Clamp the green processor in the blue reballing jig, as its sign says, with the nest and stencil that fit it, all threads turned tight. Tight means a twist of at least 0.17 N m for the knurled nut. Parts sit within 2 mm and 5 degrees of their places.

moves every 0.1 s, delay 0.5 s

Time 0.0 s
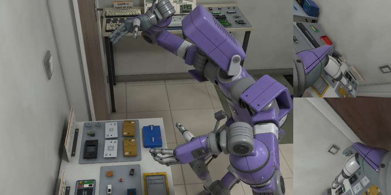C539 R470645526459525412415525547096t515488623i521606624m504606625r487607622e502682606 L509671410441531574568469567096t515512623i521394624m504394625r487393622e593714397

hold
B498502501
B492509505
B485517509
B479524513
B474529516
B472531517
B473530517
B477526515
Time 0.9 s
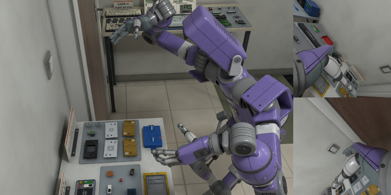C539 R474645522461525412415526545096t515488623i521606624m504606625r487607622e505682603 L514671407440531573567469568096t515512623i521394624m504394625r487393622e599714396

B482520512
B489512507
hold
hold
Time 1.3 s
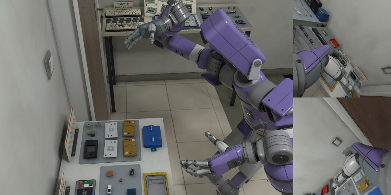C539 R491645510465525410412525541096t515488623i521606624m504606625r487607622e517682592 L537671397436531570563469571096t515512623i521394624m504394625r487393622e621714390

hold
hold
hold
hold
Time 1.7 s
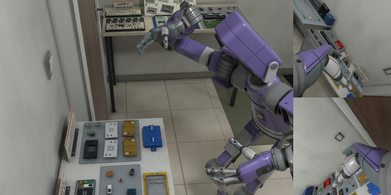C539 R499645504467525409412525539096t515488623i521606624m504606625r487607622e523682587 L548671392434531569562469572096t515512623i521394624m504394625r487393622e632714387

hold
hold
hold
Ri501500500r500487501
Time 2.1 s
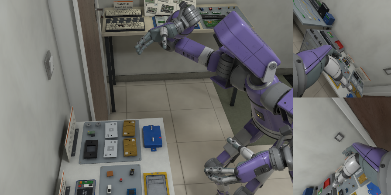C539 R498645505467525409412525539096t515488623i521606624m504606625r487607622e523682587 L547671392435531569562469572096t515512623i521394624m504394625r487393622e631714388

Ri502500500m501500500r500460494
Ri502500500m502500500r502439468
Rm502500500r503450451
Rr503477454
Rr501496475
hold
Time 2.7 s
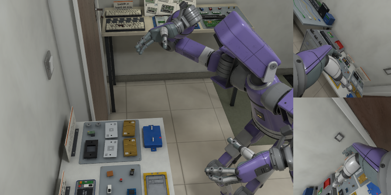C539 R498645505467525409412525539096t515488623i522605624m504606625r487589622e523682587 L547671392435531569562469572096t515512623i521394624m504394625r487393622e631714388

Rr500500497
R499502499501500500500r500500499
R494508497505499500500
R486518493511498501500
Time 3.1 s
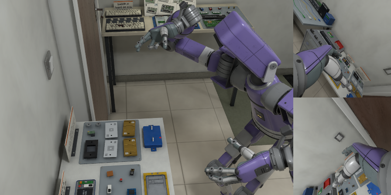C539 R498645505467525409412525539096t515488623i523606624m506606625r490540569e523682587 L547671392435531569562469572096t515512623i521394624m504394625r487393622e631714388

R478529489518496501500
R471542487526494501500
R467555486531492500500
R466565488535489500500
R467573491538487499500
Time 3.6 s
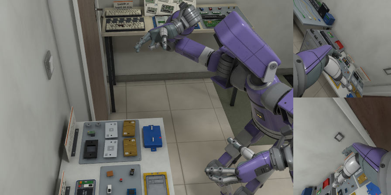C539 R497647504468529410411523539096t515488623i523606624m506606625r490540566e522683587 L547671392435531569562469572096t515512623i521394624m504394625r487393622e631714388

R471578496538485498500
R476579501537483498500e494519489
R482574505535483497500
R487568508532484496500
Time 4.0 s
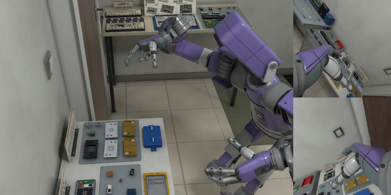C539 R484668499476562425407507536096t515488623i523606624m506606625r490540566e519687583 L547671392435531569562469572096t515512623i521394624m504394625r487393622e631714388

R491556509526485496500
R495541508519488497500
R498524506511493498500
R500511503505497499500
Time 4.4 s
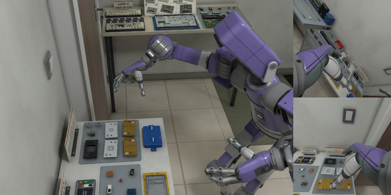C539 R473702499491593465401496514096t515488623i523606624m506606625r490540566e517694578 L547671392435531569562469572096t515512623i521394624m504394625r487393622e631714388

hold
hold
hold
hold
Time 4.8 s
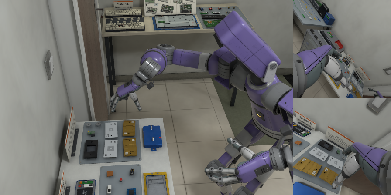C539 R470724504500600498400500493096t515488623i523606624m506606625r490540566e516698576 L547671392435531569562469572096t515512623i521394624m504394625r487393622e631714388

R499499500
hold
hold
hold
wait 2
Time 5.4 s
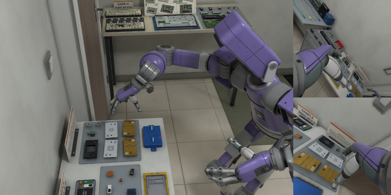C539 R470725505500600500400500492096t515488623i523606624m506606625r490540566e516698576 L547671392435531569562469572096t515512623i521394624m504394625r487393622e631714388

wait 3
R502503501500502500500t500504501i500493501m500496500
R504506502500505500500t500509501i500488501m500491500
R506512503500506500500t500511501i501486501m500488500
R505517502500505500500t500513500i501490500m500488500
R503521502t500505500i500496500m500495500
R501523501t500505500i500498500m500495500
R500524500t500505500i500498500
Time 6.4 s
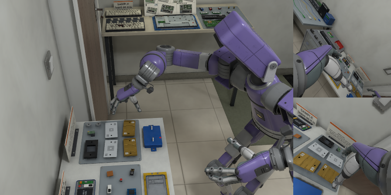C539 R471726505500600500400500495093t515492624i523598625m506602625r490540566e516698576 L547671392435531569562469572096t515512623i521394624m504394625r487393622e631714388

R500524500t500514500i500494500m500494500r500501498
R500521500t500503500i500499500m500498500r500501500
R500519500t500497500i500502500r500500501
R500514500m500501500
